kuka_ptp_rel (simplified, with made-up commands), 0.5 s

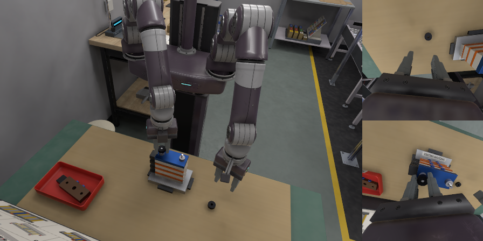R joints -36 41 18 83 0 38 10, 424 78 167, 0 0 -100, -44 90 0, 27. L joints 18 41 16 96 0 26 146, 455 316 138, 1 1 -100, -29 -96 -1, 48. Torso joints 839. Base. Camera 926 283 784, -72 -21 -66, -32 94 6

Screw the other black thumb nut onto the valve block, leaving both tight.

R: PTP_REL {A1 0.10, A2 -0.33, A3 0.62, A4 -0.23, A5 0.10, A6 0.00, A7 63.98}
R: GRIP(0.0)
L: PTP_REL {A1 -3.64, A2 9.81, A3 0.19, A4 -8.33, A5 -0.10, A6 -1.43, A7 4.20}
